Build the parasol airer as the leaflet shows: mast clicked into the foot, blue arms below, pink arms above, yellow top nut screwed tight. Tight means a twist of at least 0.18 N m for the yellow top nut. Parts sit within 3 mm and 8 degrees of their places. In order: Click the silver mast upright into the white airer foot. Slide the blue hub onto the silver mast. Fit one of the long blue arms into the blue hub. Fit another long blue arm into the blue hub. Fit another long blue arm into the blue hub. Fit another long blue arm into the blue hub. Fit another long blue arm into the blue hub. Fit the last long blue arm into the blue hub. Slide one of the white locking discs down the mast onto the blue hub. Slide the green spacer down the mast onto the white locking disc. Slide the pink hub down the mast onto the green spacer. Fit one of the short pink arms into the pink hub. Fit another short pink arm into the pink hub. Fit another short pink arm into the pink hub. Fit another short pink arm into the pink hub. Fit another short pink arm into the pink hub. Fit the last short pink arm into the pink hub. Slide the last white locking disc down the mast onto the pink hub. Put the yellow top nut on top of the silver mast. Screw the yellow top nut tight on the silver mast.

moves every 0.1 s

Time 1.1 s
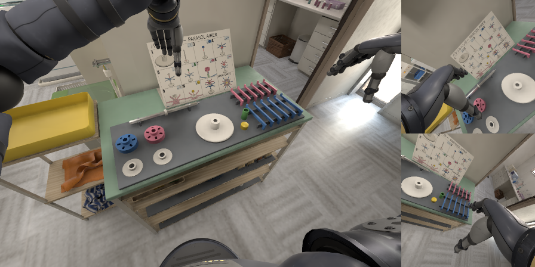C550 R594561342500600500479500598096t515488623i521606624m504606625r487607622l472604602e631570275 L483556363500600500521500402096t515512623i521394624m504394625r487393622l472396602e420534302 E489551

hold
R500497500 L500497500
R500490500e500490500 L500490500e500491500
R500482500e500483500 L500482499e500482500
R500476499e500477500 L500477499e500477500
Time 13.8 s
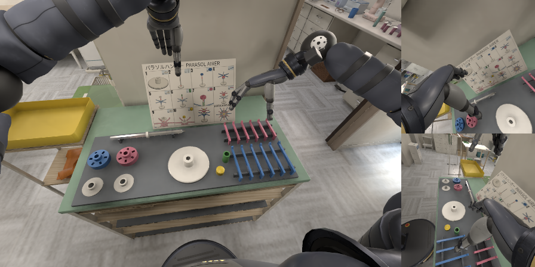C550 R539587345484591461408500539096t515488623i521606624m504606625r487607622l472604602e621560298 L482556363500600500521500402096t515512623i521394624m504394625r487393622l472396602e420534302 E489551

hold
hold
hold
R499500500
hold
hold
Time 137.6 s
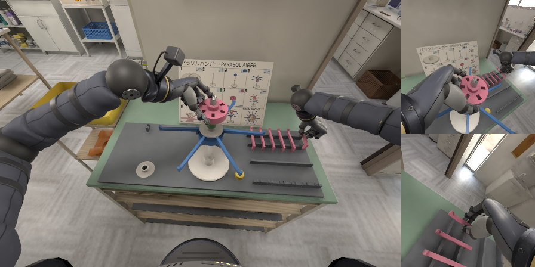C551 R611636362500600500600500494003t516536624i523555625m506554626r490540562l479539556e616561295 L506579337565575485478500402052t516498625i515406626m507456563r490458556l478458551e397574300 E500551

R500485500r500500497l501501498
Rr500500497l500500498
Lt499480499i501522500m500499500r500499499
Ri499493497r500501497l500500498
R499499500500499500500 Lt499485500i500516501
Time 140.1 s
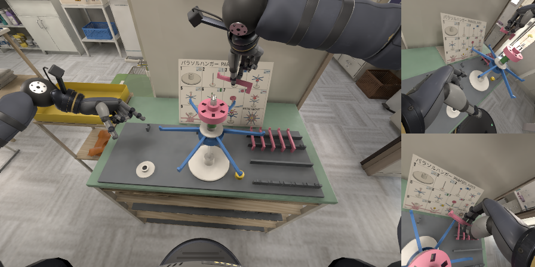C551 R523569360500600500539500592003t515536624i524554625m506553625r490542556l478541551e591528309 L445595336568555451455478413066t515509624i515399625m507457574r490460566l479461560e371574265 E500551

R444479487500493500500e458483511
R443488482500498500500e453485510
R447498478501505498500e447480505
R455506476501510495500e444476500
R468508481501510495500e455478495 L500500499
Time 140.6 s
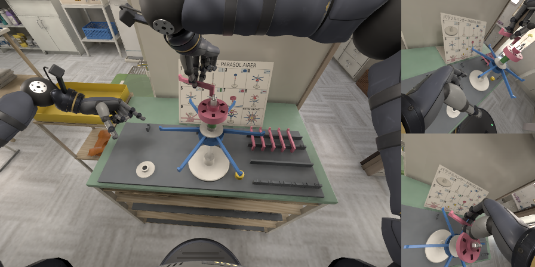C551 R496566349506600500544497590003t516536624i524554625m506553625r490542556l478541551e565518312 L445595336568555451455478413066t515509624i515399625m507457574r490460566l479461560e371574265 E500551

R481506488501507497500e470484494
R493503494e486492496
R500501498500501500500e496497498
hold
hold
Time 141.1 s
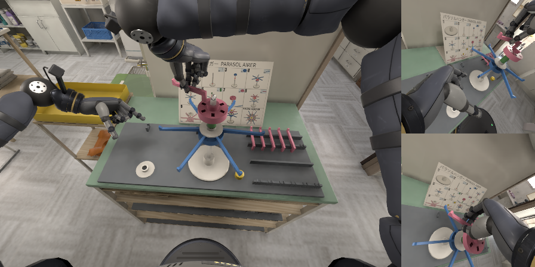C551 R492567347507600501548496588003t515536624i524554625m506553625r490542556l478541551e556513310 L445595335568555451455478413066t515509624i515399625m507457574r490460566l479461560e370574265 E500551

R500501501500500502500
R500502501500500503500
R501503500
R501504500500499501500t500514496r500501499
R500504500
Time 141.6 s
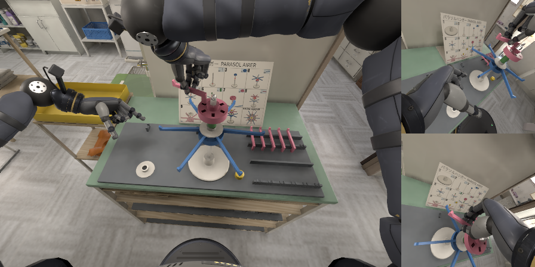C551 R492569347504600501547497588003t515535624i524554625m506553625r490542556l478541551e558514311 L445595335568555451455478413066t515509624i515399625m507457574r490460566l479461560e371574265 E500551

R499504500
R500505500
R500506500
hold
hold
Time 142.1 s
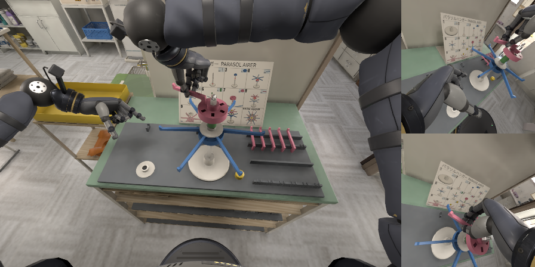C551 R492571347504600501547497588003t515535625i524554625m506553625r490543556l478541551e558515312 L445595335568555451455478413066t515509624i515399625m507457574r490460566l479461560e371574265 E500551

hold
R502502500500501503500
R503503500500502506500
R502505500
R501507500
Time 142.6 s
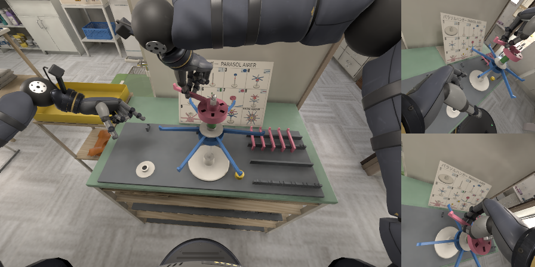C551 R493572347499600501549500587003t515535625i524554625m506553625r490543556l478541551e560516312 L445595335568555451455478413066t515509624i515399625m507457574r490460566l479461560e370574265 E500551

R500507500
R499506500
hold
hold
R501500500
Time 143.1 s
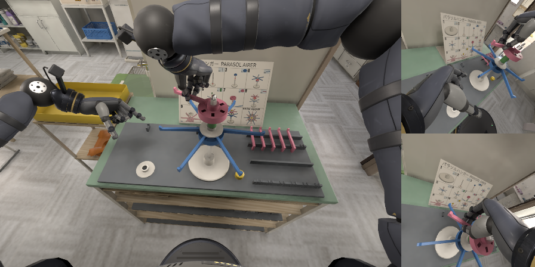C551 R493575347499600501549500587003t515535625i524554625m506553625r490543556l478541551e560518313 L445595335568555451455478413066t515509624i515399625m507457574r490460566l479461560e371574265 E500551

hold
Rt499511496i499495498m500494497 Lt500494501i500503500
R500500500t500504499i500498499m500498499 Lt500486501i500511500
R500499500t500499500i500501500m500501500 Lt500487500
Rt500498500i500502500m500502500 Lt500490500
R500498500t500497500i500504500m500503500 Lt500492499i500507499
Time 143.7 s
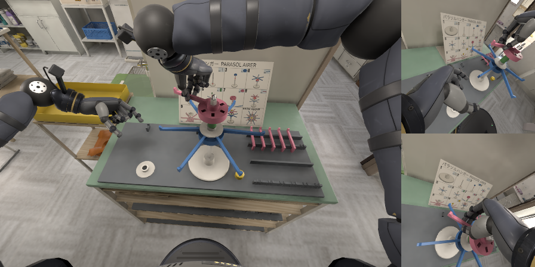C551 R493574347499600501549500587007t515533625i524555625m506555625r490543556l478541551e560518313 L445595335568555451455478413047t515495625i515410626m507457574r490460566l479461560e371574265 E500551

Rt500496500i500504500m500504500 Lt500495500i500505500
R500496500t500490499i500512500m500513500r500500503l500500503 Lt500498500i500503500
R501488500t500492499i500511500m500513500r500499503l500499503 Lt500496500i500504500
R505480502500498500500r500498507l501498506 Lt500489499i500511499m500500498r500500498l500499498
R520480509499492499500t500499500r500499503l500499504e524491494 Lt500498500i500503500m500499500r499500500l501500500
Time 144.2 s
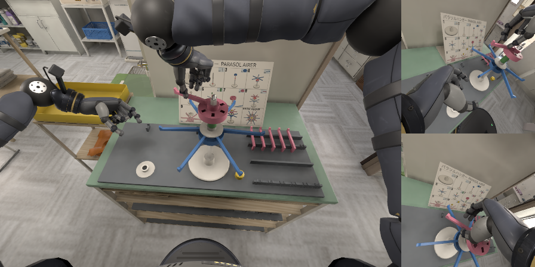C551 R494569348499600501548500588029t515524624i524568625m506568625r490542559l478540554e562516312 L445595335568555451455478413034t515487624i515419625m507457574r490460566l478461559e371574265 E500551

R537484516499487499500l500500503e543495492 Lt500503500i500497500
R550494519500489500500r500500502l500500502e553503491 Lm500500501r500500501l500500501
R557506518500494500500e553510490
R556516515499500500500l500500502e548514490
R553523511500505500500r500500502l500500501e541516490
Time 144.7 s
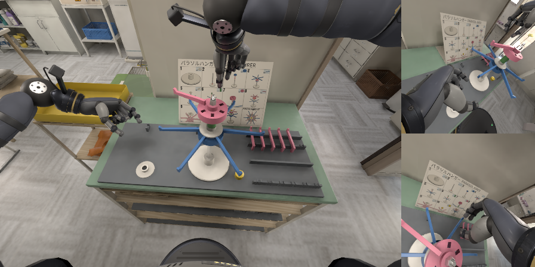C551 R519569357500600500535501594030t515524624i524569625m506569625r490541563l478540558e586518307 L445595335568555451455478413039t515490624i515416625m507457574r490460566l478461559e370574265 E500551

R550528508500510500500r500500502e535516490
R549531506500513500500l501499501
R548532504500514499500r500499501
R546534503500516499500r500499501
R544535503500517500500e519516492
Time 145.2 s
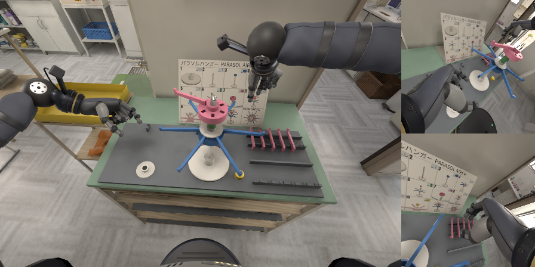C551 R545586360500600500556500583030t515524624i524569625m506569625r490540566l479539560e603528303 L445595335568555451455478413039t515490624i515416625m507457574r490460566l478461559e370574265 E500551

R543535502500517500500
R543535501500518500500
R542536501500519500500
R542536501500520499500
R541536501500520499500e507515497
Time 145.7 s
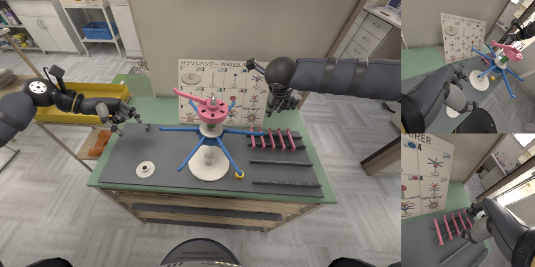C551 R568605361500600500581501558030t515524624i524569625m506569625r490540566l479539560e611538299 L445595335568555451455478413039t515490624i515416625m507457574r490460566l478461559e371574265 E500551

R540536500500520500500e506514497
R539536500500521500500
R538535500500522500500
R537535500500523499500
R535533500500524499500
